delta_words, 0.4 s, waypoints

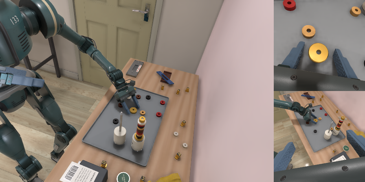R -264 329 396, 65 56 52, 73 -28 -62, 110. L 56 736 685, 52 66 -54, -72 0 -69, 62. Base. Camera 758, 7 66 75, 99 -10 0

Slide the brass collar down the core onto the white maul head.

R right 0 L down 1 tipaway 0 close 27
